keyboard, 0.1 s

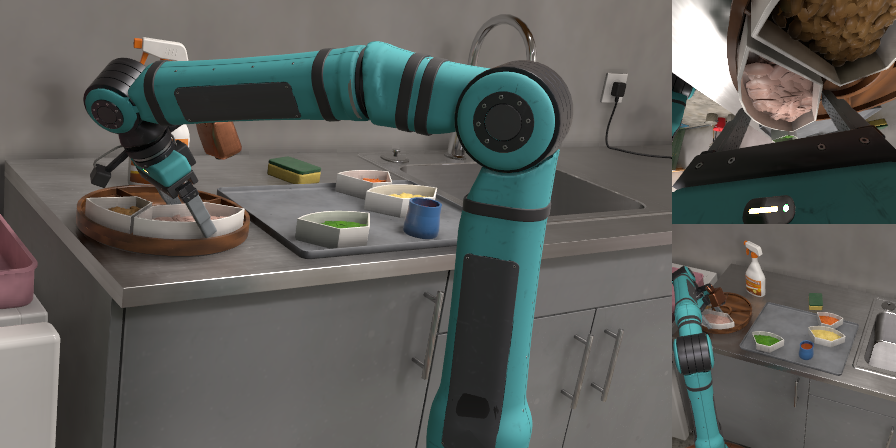R -161 459 1346, 45 83 31, -58 1 82, 100. Camera 511, 4 31 95, 99 -14 0

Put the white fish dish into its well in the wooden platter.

> z4
